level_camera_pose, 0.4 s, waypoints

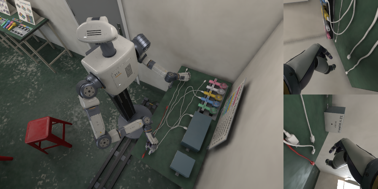R -72 1133 183, -39 57 -72, 86 -5 -51, 14, tips 15 27 124, 15 67 126, 7 43 74, -10 40 66, -21 39 60. L 292 1134 836, 42 53 74, -88 5 47, 11, tips 15 -28 125, 15 -65 125, 7 -43 74, -10 -40 66, -21 -39 60. Base. Camera 1214, -10 86 50, 99 11 0
R482783296461557428586495449014t500500500i500500500m500500500r500500500l500500500 L573783459542553574412505547011t500500500i500500500m500500500r500500500l500500500 B500500500

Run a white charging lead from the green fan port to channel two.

R482784296461558428586494449011t501503499i500496499 L573784459543553574412505547008t500496499i500502499 B500499500
